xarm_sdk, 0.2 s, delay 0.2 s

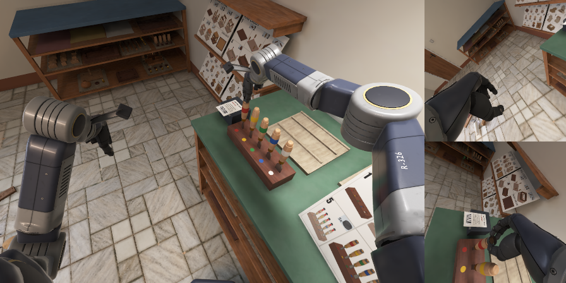R 754 -103 232, 0 1 -100, 100 -1 0, 18, tips 16 31 124, 24 63 125, 6 63 125, -10 43 56, -22 41 51. L 460 309 272, 0 0 -100, -91 -42 0, 17, tips 15 -25 125, 15 -69 126, 6 -43 74, -10 -41 66, -21 -39 59. Base. Camera 112 4 716, 65 3 -76, 4 -100 0
right.set_servo_cartesian([754.3, -103.5, 231.9, 179.8, -0.7, 89.5])
right.set_gripper_position(156)
right.move_thumb(15.9, 30.7, 124.2)
right.move_index(23.8, 63.4, 125.4)
right.move_middle(6.4, 63.0, 124.7)
right.move_ring(-10.0, 42.6, 56.1)
right.move_little(-21.8, 41.5, 51.3)
left.set_servo_cartesian([460.3, 309.4, 271.9, -180.0, -0.2, -65.2])
left.set_gripper_position(148)
left.move_thumb(15.3, -24.6, 124.7)
left.move_index(14.9, -69.4, 125.8)
left.move_middle(6.5, -43.2, 73.7)
left.move_ring(-9.8, -40.7, 66.4)
left.move_little(-21.5, -38.9, 59.3)
base.move(0.0, 0.0, 0.0)

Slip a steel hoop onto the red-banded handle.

right.set_servo_cartesian([754.5, -103.9, 225.4, 179.7, -0.6, 89.5])
right.set_gripper_position(19)
right.move_thumb(16.9, 41.0, 121.2)
right.move_index(22.6, 56.6, 123.5)
right.move_middle(6.3, 59.9, 123.6)
right.move_ring(-10.1, 42.8, 56.0)
right.move_little(-21.4, 41.5, 51.2)
left.set_servo_cartesian([460.2, 309.4, 271.9, -179.9, -0.1, -65.2])
left.move_thumb(15.3, -23.9, 124.2)
left.move_index(15.2, -69.8, 125.4)
left.move_middle(6.4, -43.3, 74.0)
left.move_ring(-9.8, -40.7, 65.9)
left.move_little(-21.2, -39.0, 59.2)
base.move(0.1, 0.0, 0.0)
